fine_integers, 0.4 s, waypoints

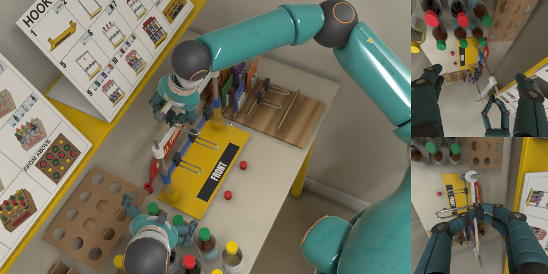R 569 -109 344, 32 0 -95, 95 0 32, 9, tips 0 -14 145, 12 12 146, -12 12 146. L 481 95 303, 36 -54 -76, 93 12 35, 126, tips 0 75 145, 12 -74 147, -12 -74 147. Base. Camera 168 352 1208, 30 -44 -85, -88 -48 -6
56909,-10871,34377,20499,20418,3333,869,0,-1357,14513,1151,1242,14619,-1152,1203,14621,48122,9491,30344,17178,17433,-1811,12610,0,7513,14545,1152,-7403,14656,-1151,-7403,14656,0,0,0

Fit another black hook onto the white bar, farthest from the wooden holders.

57439,-10267,33879,20473,20394,3385,0,0,-154,14013,1152,459,14354,-1152,428,14361,48126,9443,30275,17181,17437,-1825,12610,0,7513,14545,1152,-7403,14656,-1151,-7403,14656,1,0,1
